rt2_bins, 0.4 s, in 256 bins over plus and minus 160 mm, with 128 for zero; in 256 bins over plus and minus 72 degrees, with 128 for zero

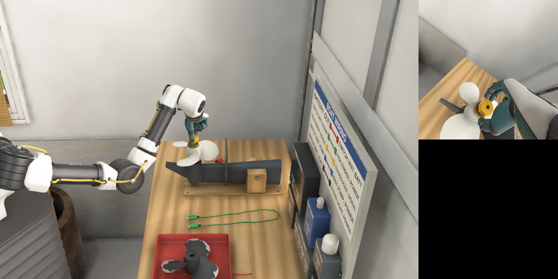R 618 -352 1049, 0 -2 -100, 87 49 -1, 43, tips 15 17 124, 24 76 125, 6 76 125, -10 40 66, -22 40 59. Base. Camera -477 -1125 1872, 71 46 -53, 54 -84 -1

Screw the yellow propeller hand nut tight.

0 128 128 128 128 128 177 191 129 135 127 128 124 128 128 125 127 128 128 127 128 128 128 128 128 128
